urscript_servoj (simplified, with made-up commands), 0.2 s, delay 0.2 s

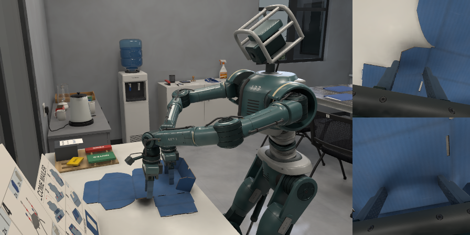R joints 81 17 -102 84 83 -74 69, 465 -39 15, -1 0 -100, 0 -100 0, 100. L joints 83 23 -98 68 82 -74 48, 578 141 48, 11 2 -99, 1 -100 -2, 48. Torso joints 405. Base. Camera 696 1235 635, -20 -94 -26, -98 21 -2
right: servoj([1.4051, 0.2951, -1.7872, 1.4622, 1.4453, -1.2971, 1.1965])
right: rq_move(23)
left: servoj([1.4433, 0.3994, -1.7151, 1.1867, 1.4368, -1.2925, 0.8294])
left: rq_move(143)
set_torso([0.405])
set_base([0.000, 0.000, 0.0000])

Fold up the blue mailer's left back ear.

right: servoj([1.3879, 0.2953, -1.7947, 1.4535, 1.4389, -1.2809, 1.1908])
right: rq_move(22)
left: servoj([1.3495, 0.4828, -1.6609, 1.1680, 1.4796, -1.1707, 0.7092])
left: rq_move(150)
set_torso([0.403])
set_base([0.000, 0.000, -0.0003])
